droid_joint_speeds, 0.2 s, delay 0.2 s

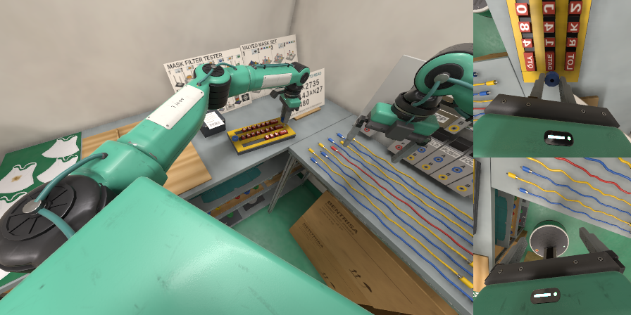R joints 98 37 -84 104 -82 99 -112, 560 -143 232, 0 0 -100, 0 -100 0, 110. L joints 91 12 -103 43 101 -82 161, 794 148 76, -1 0 -100, 76 66 -1, 30. Torso joints 625. Base. Head 29 51. Camera 123 37 560, 55 31 -78, 49 -87 0

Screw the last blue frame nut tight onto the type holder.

[0.00, 0.00, 0.00, 0.00, 0.00, 0.00, 0.00, 0.00, -0.03, -0.08, 0.01, -0.13, 0.00, -0.01, -0.04, 1.00, 0.000, 0.000, 0.000, 0.00, 0.00, 0.00]
